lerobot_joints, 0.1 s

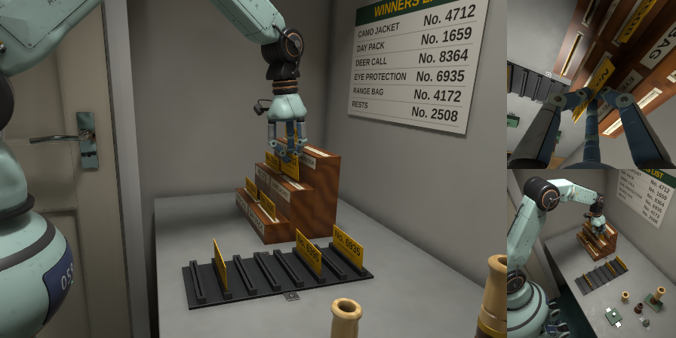R joints -17 32 87 -8 50 21, 549 146 189, 10 -4 -99, 100 0 10, 0, tips 0 -8 147, 7 4 146, -5 4 147. Torso joints 291. Base. Camera 232 -591 364, 28 93 -25, 96 -29 2
{"j1.pos": -16.5, "j2.pos": 31.9, "j3.pos": 86.7, "j4.pos": -7.7, "j5.pos": 50.4, "j6.pos": 21.3, "grip.pos": 0, "thumb_x.pos": 0.0, "thumb_y.pos": -8.1, "thumb_z.pos": 146.7, "index_x.pos": 6.5, "index_y.pos": 4.5, "index_z.pos": 146.2, "middle_x.pos": -5.3, "middle_y.pos": 4.3, "middle_z.pos": 146.6, "t1.pos": 290.6, "forward.pos": 0.0, "left.pos": 0.0, "turn_left.pos": 0.0}

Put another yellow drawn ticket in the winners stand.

{"j1.pos": -16.3, "j2.pos": 32.5, "j3.pos": 86.1, "j4.pos": -7.6, "j5.pos": 50.1, "j6.pos": 21.1, "grip.pos": 0, "thumb_x.pos": 0.0, "thumb_y.pos": 1.6, "thumb_z.pos": 141.9, "index_x.pos": -4.1, "index_y.pos": -2.6, "index_z.pos": 138.9, "middle_x.pos": 5.5, "middle_y.pos": -3.7, "middle_z.pos": 139.1, "t1.pos": 290.6, "forward.pos": -0.3, "left.pos": 0.1, "turn_left.pos": 0.0}
